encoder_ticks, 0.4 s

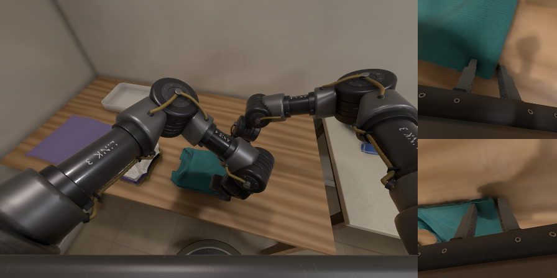R joints 85 18 -114 95 -50 -6 -1, 512 -77 21, 6 24 -97, -24 -94 -25, 36. L joints 85 -24 -119 97 -81 -15 20, 369 -42 21, 26 19 -95, -21 -95 -24, 36. Torso joints 728. Base. Head 0 52. Camera 125 0 647, 61 0 -79, 0 -100 0
3018,2247,747,3125,1475,1975,2038,36,3011,1778,695,3150,1121,1876,2272,36,728,0,0,2048,2048,2640

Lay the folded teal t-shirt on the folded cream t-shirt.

3013,2245,746,3118,1478,1975,2034,36,3006,1778,691,3144,1125,1872,2267,36,728,0,0,2048,2047,2640
